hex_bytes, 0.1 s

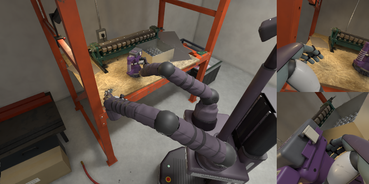R -36 778 1247, -84 24 48, 51 7 86, 83, tips 8 -8 141, 20 88 141, 4 92 141, -12 95 136, -29 91 121. L -145 772 791, 36 55 75, 83 18 -53, 114, tips 15 24 137, 21 -110 140, 4 -109 140, -13 -110 136, -28 -111 118. Camera 922, -1 68 73, 100 1 0

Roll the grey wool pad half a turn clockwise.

7F48048008008008006618008008008008008008008008008008008008008008008018047FC800800800000800800800800800800800800800800800800800800800
